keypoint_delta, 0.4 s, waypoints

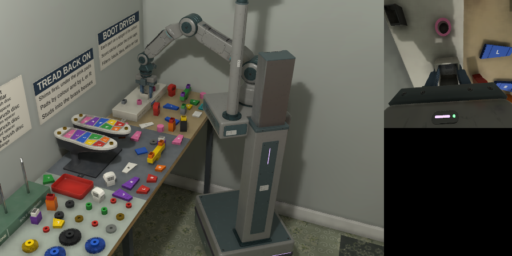R -225 1111 2163, 0 100 -1, 93 0 -35, 41. Base. Camera 1174, 2 52 85, 100 -3 0

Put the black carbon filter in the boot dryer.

R500500500491500504510500497 B500500500
